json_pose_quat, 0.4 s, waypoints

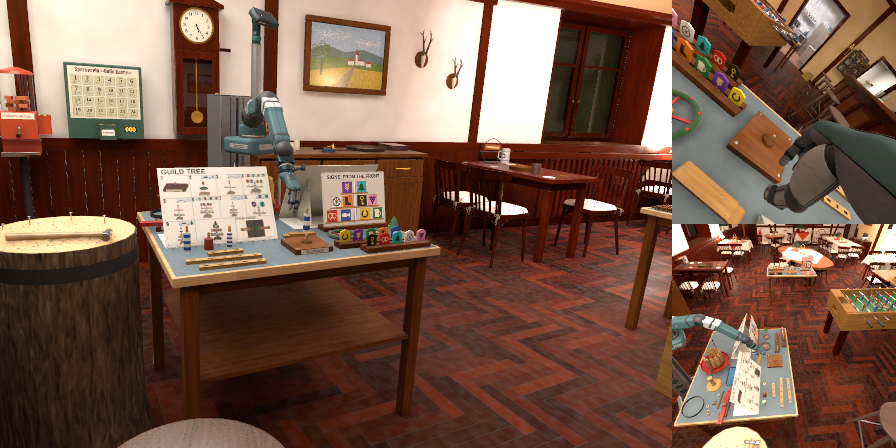R 640 -480 897, -2 -1 -100, 78 -63 0, 19, tips 15 23 124, 15 71 125, 6 43 74. Base. Camera 1666 -2026 1311, -46 85 -25, 87 48 5
{"arm": {"position": [0.640, -0.480, 0.897], "rotation": [0.003, 0.903, 0.430, -0.010], "gripper": 0.019, "thumb": [0.015, 0.023, 0.124], "index": [0.015, 0.071, 0.125], "middle": [0.006, 0.043, 0.074]}, "base": [0.000, 0.000, 0.000]}

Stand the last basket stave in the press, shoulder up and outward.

{"arm": {"position": [0.615, -0.461, 0.819], "rotation": [0.005, 0.902, 0.432, -0.011], "middle": [0.006, 0.044, 0.074]}}
